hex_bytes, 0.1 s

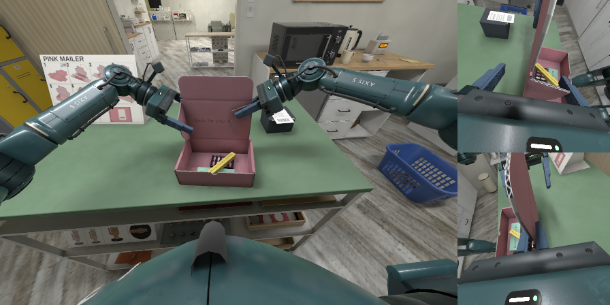R 33 241 421, -85 53 4, 2 -3 100, 9. L -115 259 422, 85 53 -1, -4 4 -100, 110. Base. Head -5 44. Camera 1287, 0 70 72, 100 0 0

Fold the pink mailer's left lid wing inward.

800800800800800800F4780380D7F8800800800000800800800800800
